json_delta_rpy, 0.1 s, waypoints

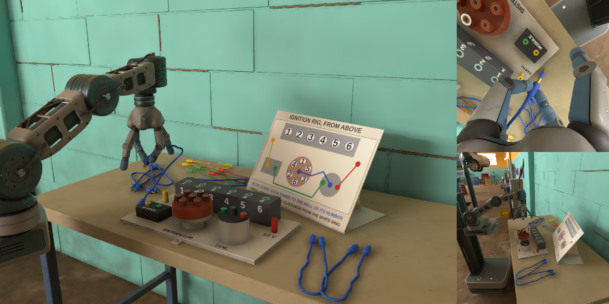R 503 28 159, -1 -1 -100, -25 97 -1, 9, tips 0 -13 156, 98 0 155, 0 15 157, -98 0 156. Base. Camera -135 -1112 529, 62 74 -27, 76 -65 -2

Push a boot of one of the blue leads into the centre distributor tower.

{"arm": {"position": {"x": 1.3, "y": -5.0, "z": 2.6}, "rotation": {"roll": 0.5, "pitch": -1.2, "yaw": 2.3}, "grip": 0.00, "thumb": {"thumb_x": 0.0, "thumb_y": 17.8, "thumb_z": -10.8}, "index": {"index_x": 0.3, "index_y": 0.0, "index_z": -0.2}, "middle": {"middle_x": 0.0, "middle_y": -29.2, "middle_z": -20.0}, "ring": {"ring_x": 0.1, "ring_y": 0.0, "ring_z": 0.1}}}
